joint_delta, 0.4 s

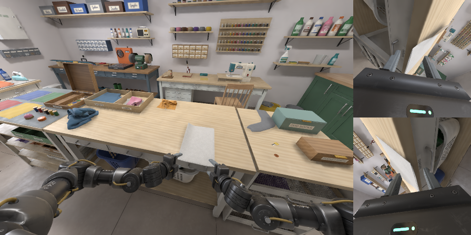R joints 57 34 -105 120 30 -62 -19, 532 -71 875, 79 38 -49, -52 0 -85, 58. L joints 44 39 -85 121 18 -57 -23, 534 99 875, 79 -38 -49, 53 0 85, 60. Torso joints 736. Base. Camera 136 21 1449, 80 19 -57, 23 -97 0

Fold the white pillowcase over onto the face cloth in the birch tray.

R504494515443454544540500 L505488510442482547513500
